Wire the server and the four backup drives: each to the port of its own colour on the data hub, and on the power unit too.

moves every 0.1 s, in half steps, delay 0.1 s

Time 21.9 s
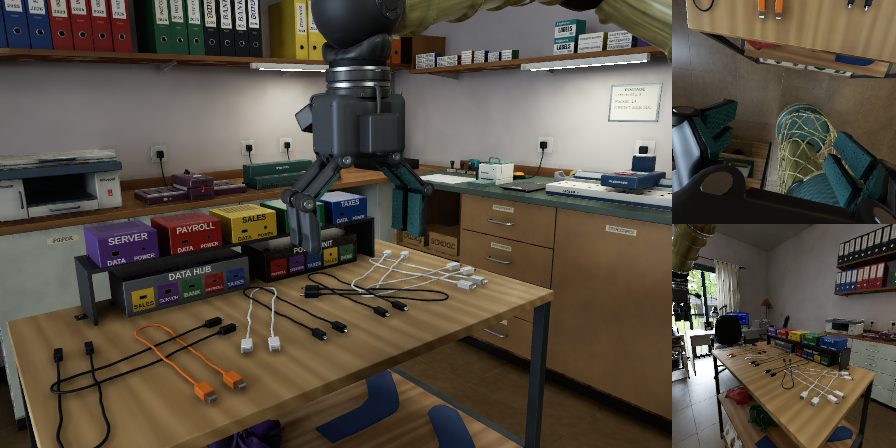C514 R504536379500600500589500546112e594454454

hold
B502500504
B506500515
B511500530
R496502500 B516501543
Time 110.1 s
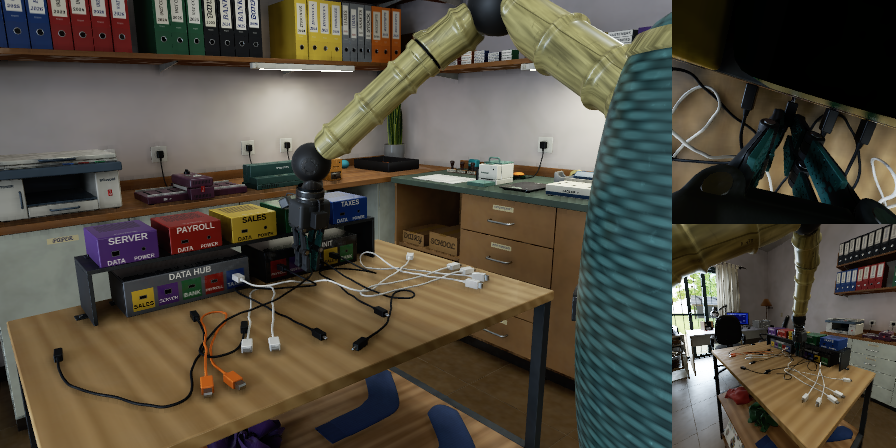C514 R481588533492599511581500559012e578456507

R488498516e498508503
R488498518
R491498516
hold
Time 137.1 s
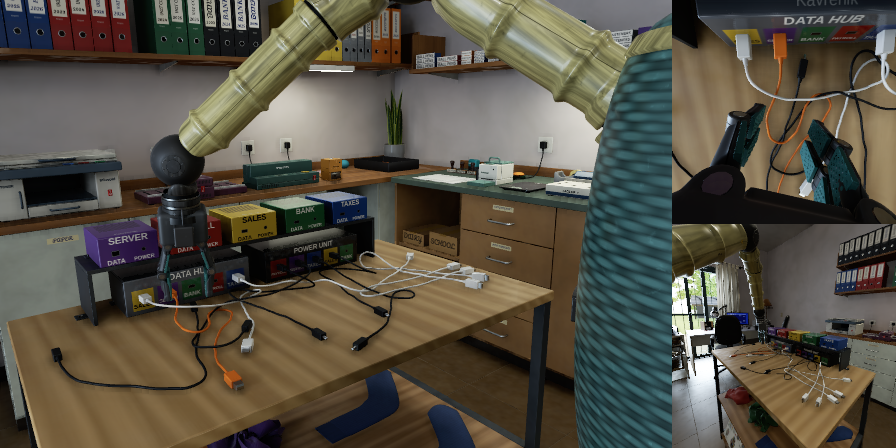C514 R433580470496599513597501523058e529448457

R589508472499546497500e522456460
R568508481499536497500
R546506487498524499500
R523502492498512499500
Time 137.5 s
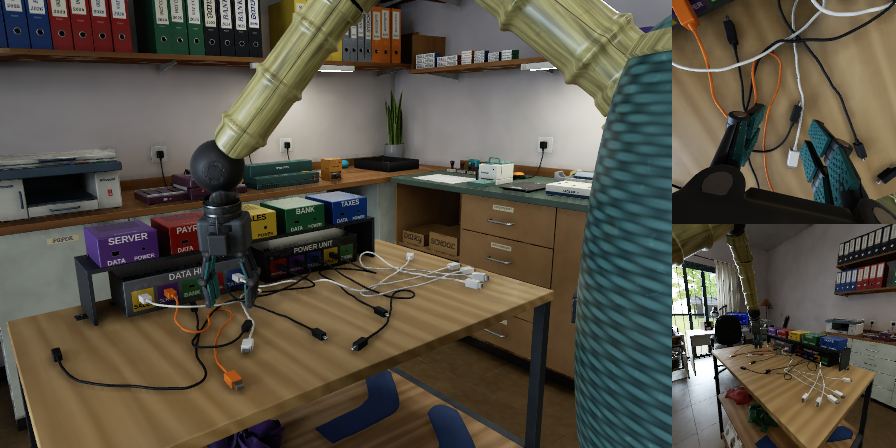C514 R452582464500599513599501489058e534437447

hold
hold
hold
hold
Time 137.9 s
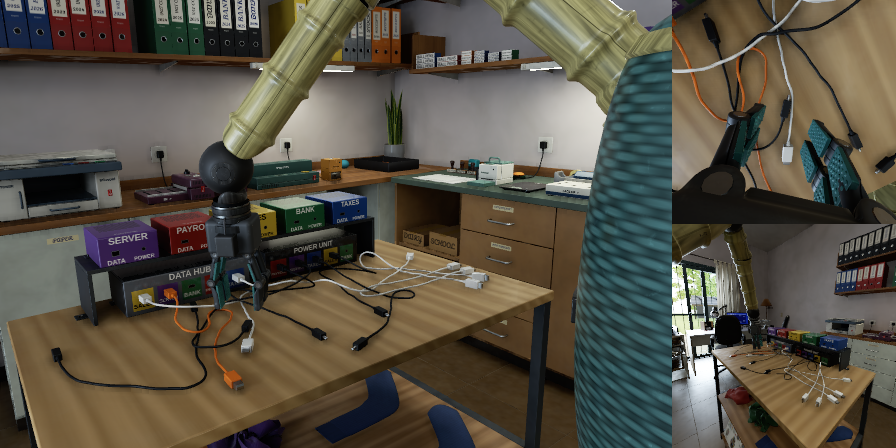C514 R455582463501599512599501484058e535436446

hold
hold
R499510502490498501469
R501520503477496503500
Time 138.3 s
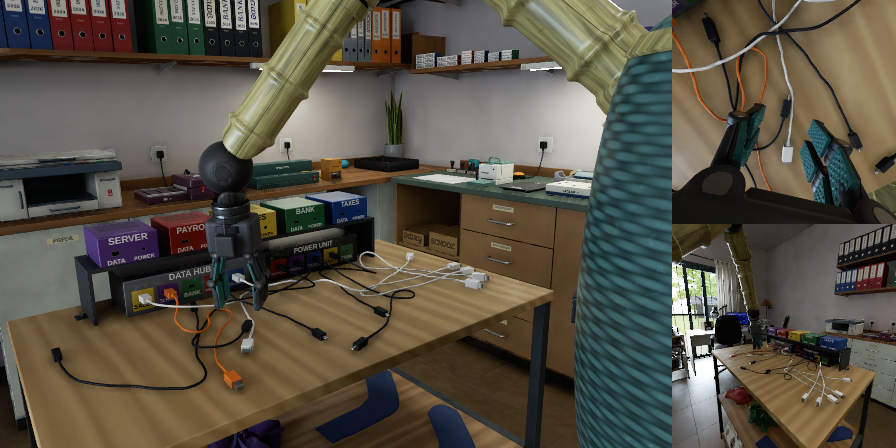C514 R455582463501599512599500484058e535436446

R502530505470494504500
R501534507469492503500
R498532503477494503500
R500528500
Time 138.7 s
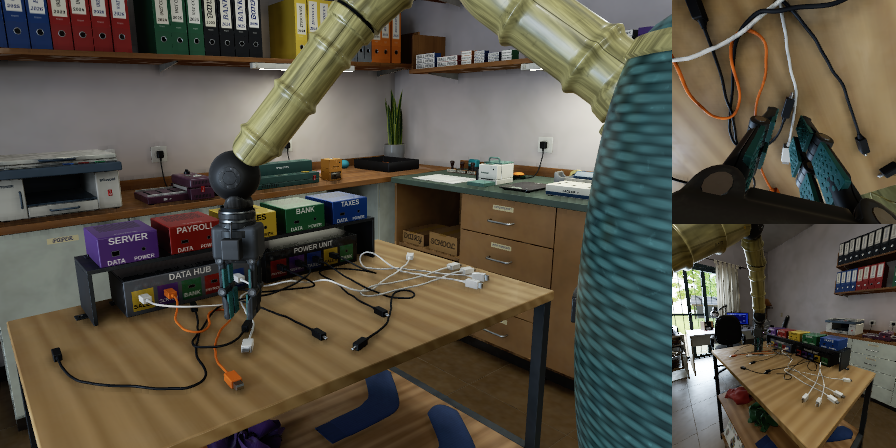C514 R455588464499600492599500489027e539444467

R499524497497500501500
R499522497e493518512
R500516500
hold
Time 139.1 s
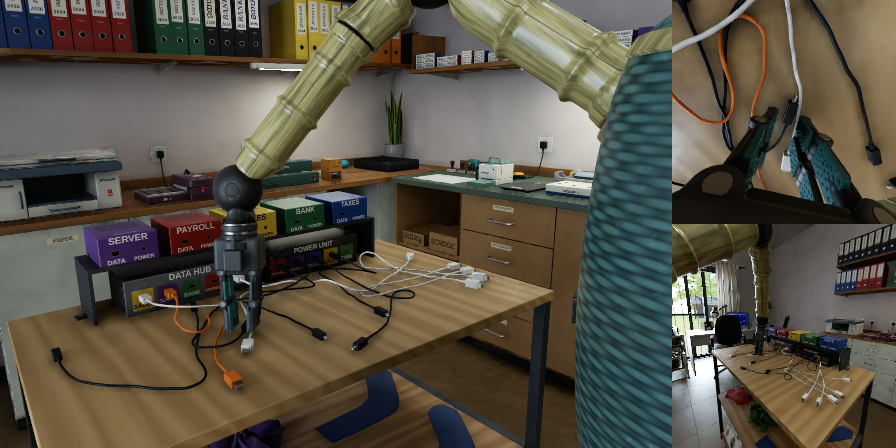C514 R455594464499599488599500490027e539450473

hold
R501496498500500500473
hold
hold
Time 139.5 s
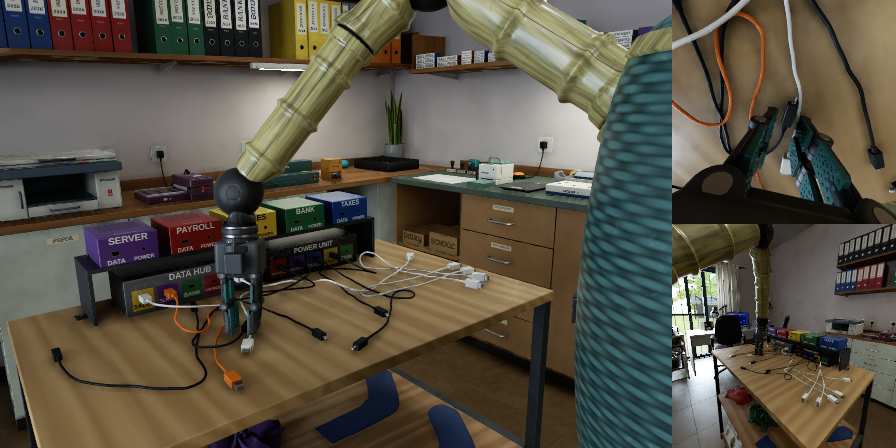C514 R455594464499599488599500490027e539450473

R500500500
hold
hold
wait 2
R498478499
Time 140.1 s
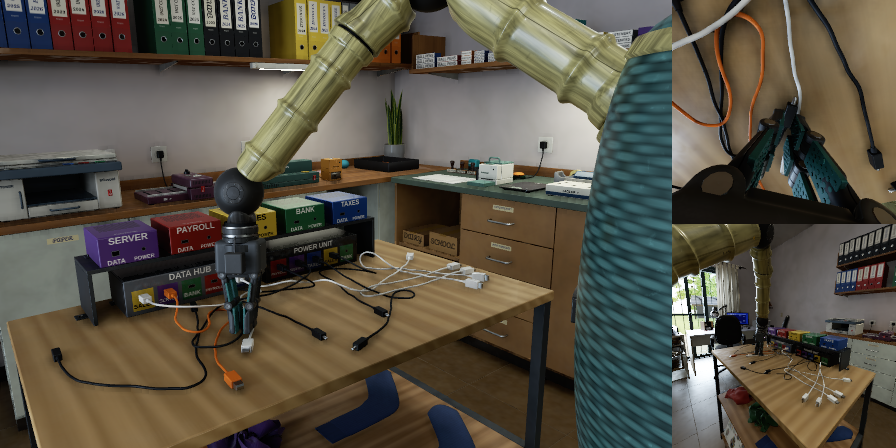C514 R455594464499599488599500490012e539450473

R496454500500498500500
R481436505502488501500
R464430512500478500500e514494508
R438430520501466498500e501514519
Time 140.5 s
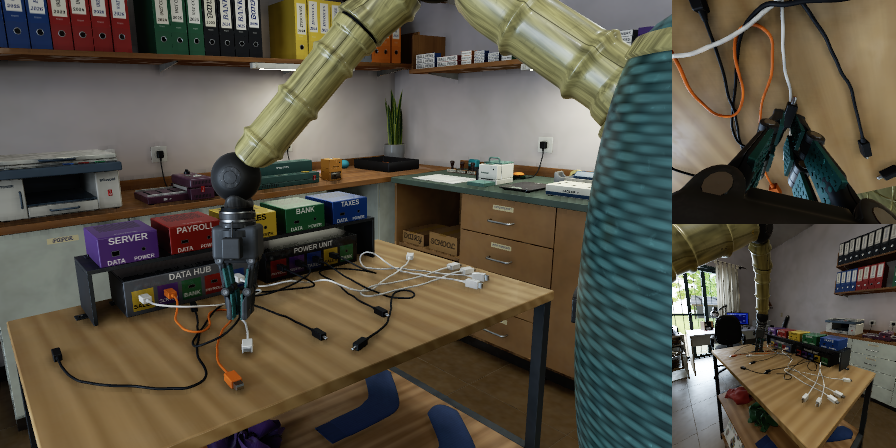C514 R453586464498599488600501493012e542446472

R420434529500454500500e483532518
R413436529500450500500e471540511
R414436527500450500500e465546506
R414436527502450501500e460546498
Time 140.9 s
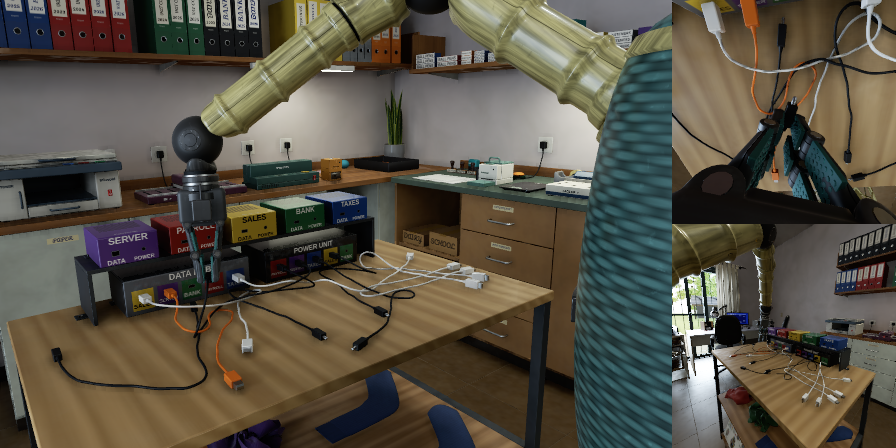C514 R437570470503599488597500525012e539452476

R415444528502454501500
R423470530502466501500
R432500528499480502500
R447518525499490502500
